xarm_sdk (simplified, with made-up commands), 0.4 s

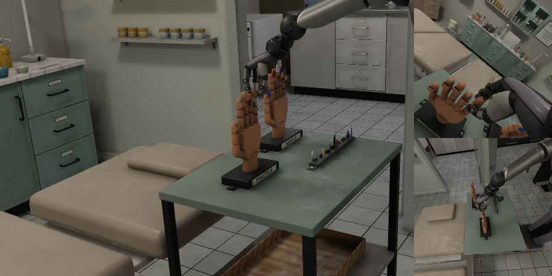R 599 -59 1103, 1 24 -97, 100 -2 0, 15, tips 13 23 104, 20 50 106, 5 51 105, -9 36 47. Base. Camera -180 1204 1468, 57 -76 -31, -81 -58 -8
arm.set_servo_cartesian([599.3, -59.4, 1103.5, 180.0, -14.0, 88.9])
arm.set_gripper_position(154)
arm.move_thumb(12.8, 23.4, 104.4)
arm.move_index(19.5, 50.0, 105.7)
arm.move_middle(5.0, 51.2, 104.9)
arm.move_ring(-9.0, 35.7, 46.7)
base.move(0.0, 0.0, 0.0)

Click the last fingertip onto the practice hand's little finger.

arm.set_servo_cartesian([600.7, -58.7, 1097.2, 180.0, -16.0, 90.9])
arm.set_gripper_position(1)
arm.move_thumb(14.8, 49.9, 94.4)
arm.move_index(17.5, 35.5, 99.7)
arm.move_middle(5.0, 40.2, 99.9)
arm.move_ring(-9.1, 35.7, 46.6)
base.move(-0.1, 0.0, 0.0)
